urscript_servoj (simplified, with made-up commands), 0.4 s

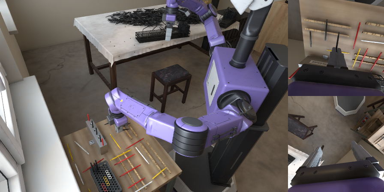R joints 154 64 64 111 5 -144 105, 368 -281 335, 0 0 -100, 0 100 0, 94. L joints 117 47 55 96 -45 -83 105, 535 230 71, 2 -10 -99, -65 75 -9, 4. Torso joints 601. Camera 358 795 789, 9 -75 -65, -99 -16 4
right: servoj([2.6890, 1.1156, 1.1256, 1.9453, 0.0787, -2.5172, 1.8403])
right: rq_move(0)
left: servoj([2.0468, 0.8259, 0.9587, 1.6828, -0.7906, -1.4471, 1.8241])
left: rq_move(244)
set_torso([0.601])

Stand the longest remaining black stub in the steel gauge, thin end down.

right: servoj([2.6867, 1.1175, 1.1267, 1.9470, 0.0751, -2.5153, 1.8390])
left: servoj([2.1898, 0.7366, 0.8601, 1.9373, -1.5671, -1.3970, 2.2380])
left: rq_move(255)
